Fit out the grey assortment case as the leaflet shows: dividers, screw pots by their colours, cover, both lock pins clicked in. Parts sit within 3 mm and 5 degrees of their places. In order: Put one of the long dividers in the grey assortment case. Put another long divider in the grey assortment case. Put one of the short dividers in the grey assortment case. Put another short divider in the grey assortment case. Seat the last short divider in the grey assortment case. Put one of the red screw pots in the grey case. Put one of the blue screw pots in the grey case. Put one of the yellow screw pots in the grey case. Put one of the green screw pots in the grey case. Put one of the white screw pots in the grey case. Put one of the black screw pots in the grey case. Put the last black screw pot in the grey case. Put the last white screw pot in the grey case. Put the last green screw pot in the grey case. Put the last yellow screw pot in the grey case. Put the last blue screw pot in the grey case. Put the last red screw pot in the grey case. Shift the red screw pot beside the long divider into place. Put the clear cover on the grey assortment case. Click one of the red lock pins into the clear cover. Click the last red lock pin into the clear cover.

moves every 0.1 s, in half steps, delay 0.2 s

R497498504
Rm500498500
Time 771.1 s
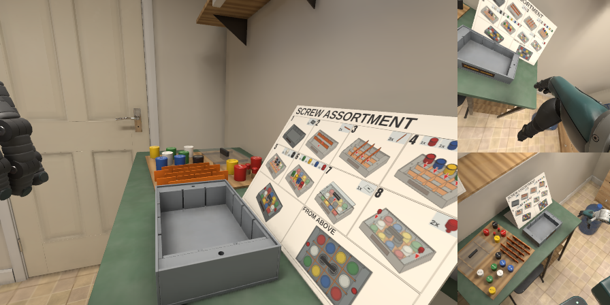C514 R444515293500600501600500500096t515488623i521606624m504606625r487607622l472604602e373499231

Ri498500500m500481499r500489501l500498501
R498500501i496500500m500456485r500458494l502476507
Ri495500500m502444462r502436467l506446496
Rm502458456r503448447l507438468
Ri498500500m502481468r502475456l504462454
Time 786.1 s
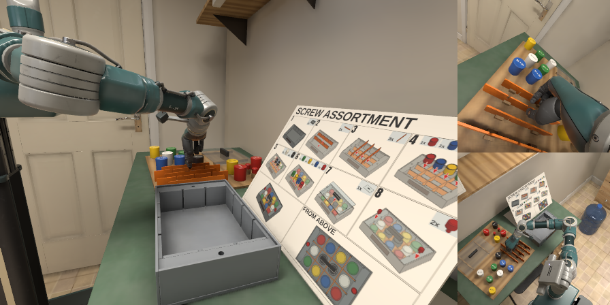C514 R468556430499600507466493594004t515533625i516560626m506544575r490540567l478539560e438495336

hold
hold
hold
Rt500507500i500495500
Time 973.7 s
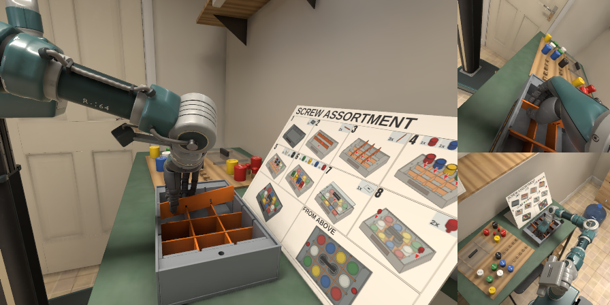C514 R472556360493600504469494595007t515535625i521558625m504557625r488563619l472559609e413483314

Rt500499499i500495500m500495500
Ri500495500
Rt500502500i500499500m500499500r499498502l501498500
Rt501513496i500496498m501497498r499493502l501497500
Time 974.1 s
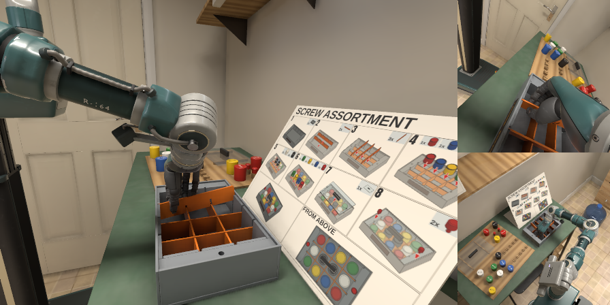C514 R472556360493600504469494595003t515535624i521553625m504552626r488561619l472553609e413483314

Rt502524491i499491495m501495497r499488502
Rt504531485i499487493m501493495r500488502
Rt503529486m500493496l500498499
Rt503529486m500493496r501501501
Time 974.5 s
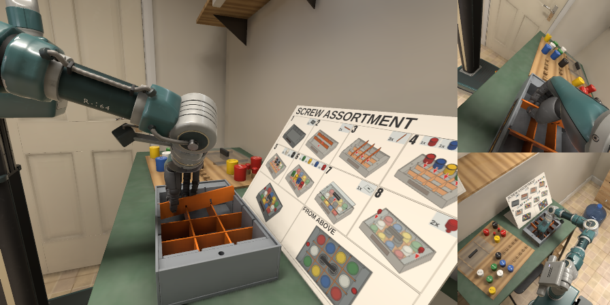C514 R472556360493600503469495595000t515538624i520551624m505551625r487551619l473551610e413483314

Rr501500501
hold
R498514496495502507500r500502502
R496508497494502510500
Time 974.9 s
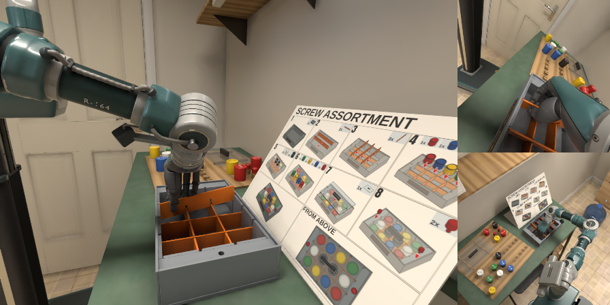C514 R472557360493600503469495595000t515538624i520551624m504551625r488551618l472551609e413483314

R497504499495502512500
R497500499493504513500
R497496499495504512500
R497494499495502512500
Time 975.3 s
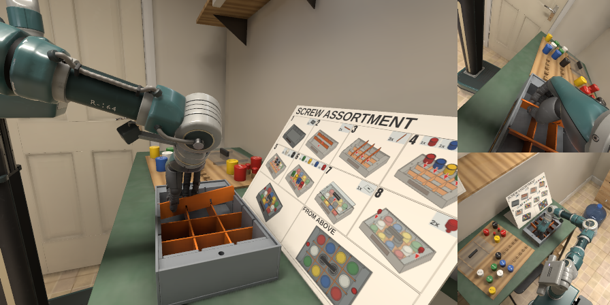C514 R472556360489599501469496595000t515538624i520551624m504551625r488551618l472551609e415485315

R497492499495502512500
R497492499496502509500
R497492499496502506500
hold
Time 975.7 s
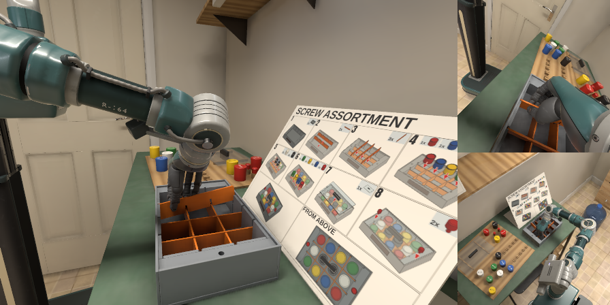C514 R472556360483599499469496595000t515539624i520551624m504551625r488551619l473551609e416486316

Rt504529486i500486494m501491495
hold
hold
R496496500500502500500
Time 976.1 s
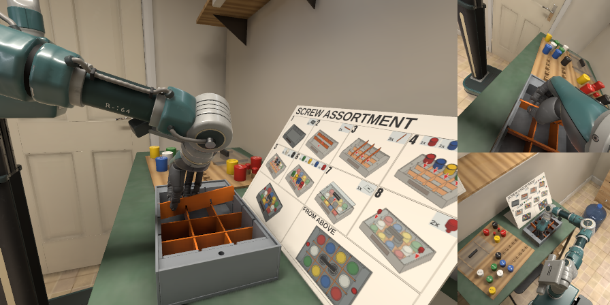C514 R472556360482598498469496595000t515539624i522551624m504551625r488552619l473551609e417486316

R495498498
R495498498500502500500
hold
hold
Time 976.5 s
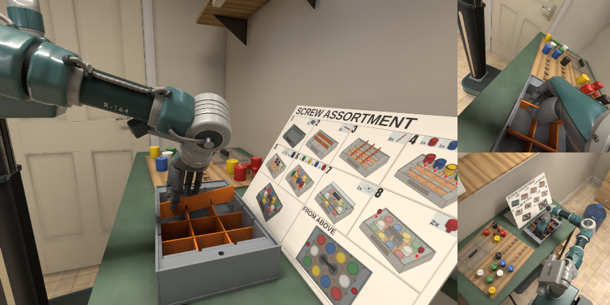C514 R472556360483599499470496595000t515539624i523551624m504551625r488551619l473551609e416486316

Rt502515495i498493497m500495498r500500501l499499500
Rt501500500i500499500m500499500r500499500l500499500
Rt500499500i500501500m500501500r500501500l500501500
Rt500499500i501502500m500502500r500502500
Rt500499499i500502499m500503499r500503500l500503500
Rt500498499i500503499m500503499r500503500l500503500
Rt500492500i500510500m500510500r500511501l500511500
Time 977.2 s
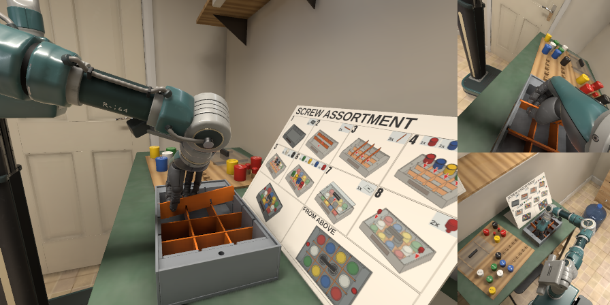C514 R472555360483598499470496595002t515536624i523553625m504553626r488553619l473553610e416486316

Ri499513501m500511501r500512502l500514500
Ri498509501m500508500r500512502l499510500
Rr500513502l500506500
Rr499512502
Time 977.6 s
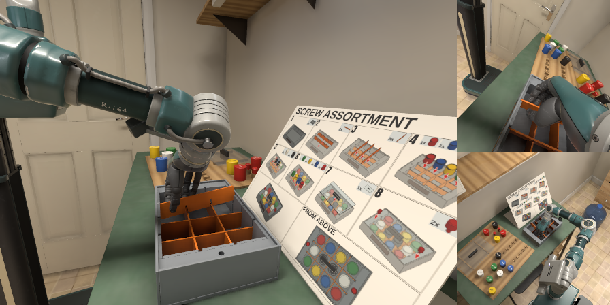C514 R472555360483598499470496595019t515530624i523564625m504563626r488562620l473565610e416486316

Rr499511502
R496488502
R496464502
R497450504495496496500r500497501
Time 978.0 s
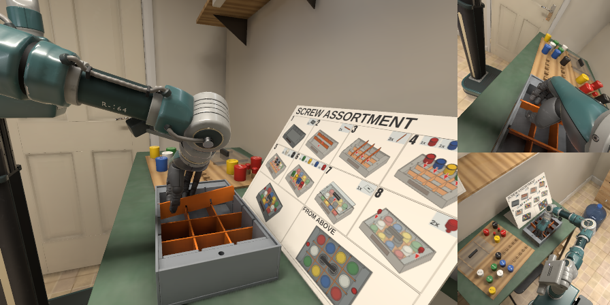C514 R472555360483598499470496595022t515528624i521566625m504565625r488572621l473568610e416486316

R499454503491490487500r500491500
R499470503488486481500r500491499
R499484503488486481500r500494499
R499492503489488483500
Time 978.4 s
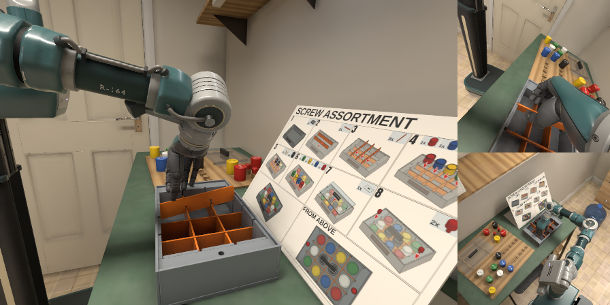C514 R472547360488599494466502594022t515528624i521566625m504565625r487570622l473568610e414483315

R497496504490488485500
R497498504489486483500
R497498504487484480500
R496498502489486483500
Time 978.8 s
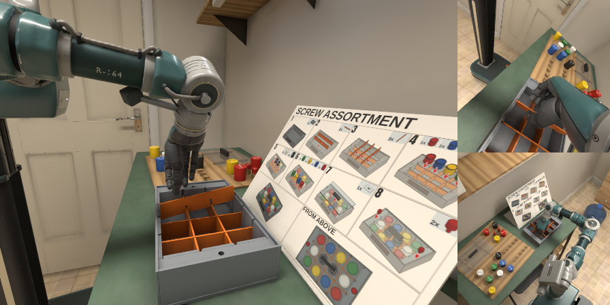C514 R473545360501599486459513590022t515528624i521566625m504565625r487566622l473568610e412482314

hold
R498498501498498496500
hold
hold
